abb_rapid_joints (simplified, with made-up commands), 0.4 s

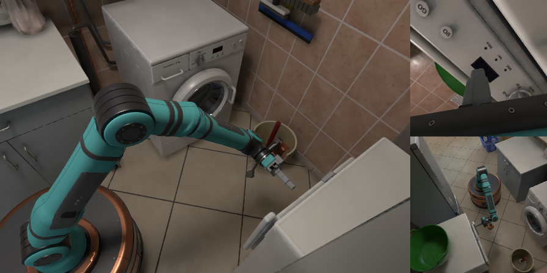R joints -54 33 101 -97 83 75, 720 543 763, 90 -43 0, 22 45 -87, 0. Camera 595 36 1554, -24 55 -80, 88 48 6
MoveAbsJ [-54.4,32.6,101.4,-97.1,83.1,74.7], v10, fine, tool0;
g_MoveTo 0.0;

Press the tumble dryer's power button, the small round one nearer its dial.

MoveAbsJ [-51.2,27.1,110.9,-99.5,81.6,78.9], v200, fine, tool0;
